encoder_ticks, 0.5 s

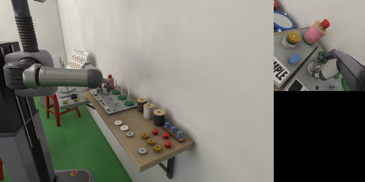R joints 83 -5 83 106 -137 -85 88, 349 226 33, 2 -2 -100, 90 43 1, 25, tips 12 18 105, 20 55 106, 5 56 106, -9 36 47. Torso joints 759. Base. Camera 491 -835 462, 7 92 -38, 100 -7 -1
2989,1989,2993,3249,493,1077,3053,25,12,18,105,20,55,106,5,56,106,-9,36,47,759,0,0,2048

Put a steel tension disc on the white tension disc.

3029,2069,3035,3319,540,1055,3041,42,12,12,105,20,67,106,5,66,106,-9,34,51,759,0,0,2048
